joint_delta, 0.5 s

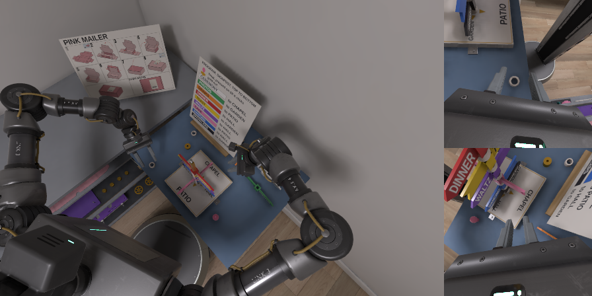R joints 118 37 -122 99 -48 41 -130, 517 -192 154, -18 47 -87, 93 36 0, 22. L joints 101 41 -119 108 -41 40 -142, 416 161 60, -43 -56 -71, -80 60 1, 47. Torso joints 601. Base. Camera 263 -248 961, 36 14 -92, 41 -91 2

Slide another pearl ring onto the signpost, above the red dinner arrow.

L472492489480509486477500 B500500500
